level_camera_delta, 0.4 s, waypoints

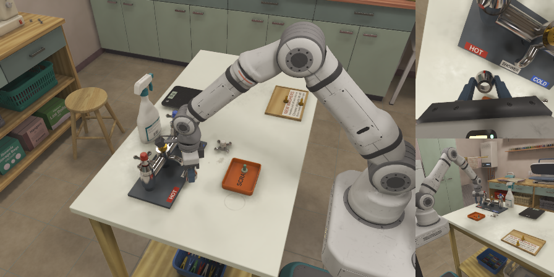R -69 814 752, -1 100 0, -17 0 99, 44. Base. Camera 900, -1 66 75, 100 1 0

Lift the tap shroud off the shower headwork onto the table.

R525559473500497500495 B500500500
